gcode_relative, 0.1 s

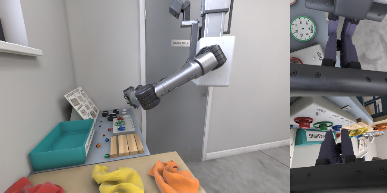R 528 -50 963, 0 71 -71, -100 0 0, 13. L 528 -28 988, -1 -70 -71, -100 0 1, 11. Base. Camera 219 973 1292, 21 -95 -22, -98 -22 -1

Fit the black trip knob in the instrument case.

T1 G91 G1 X0.0 Y0.0 Z0.0 A0.0 B0.0 C0.0 S22.7
T2 G91 G1 X0.0 Y0.0 Z0.0 A0.0 B0.0 C0.0 S0.0
